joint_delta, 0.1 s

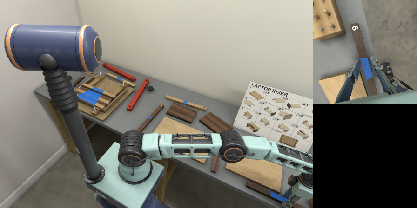R joints 63 76 -13 31 13 74 20, 309 -644 32, 0 0 -100, -100 0 0, 36. Torso joints 401. Base. Camera -329 -290 991, 64 35 -68, 49 -87 2

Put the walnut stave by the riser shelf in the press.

R500503500501500495500500 B500500500
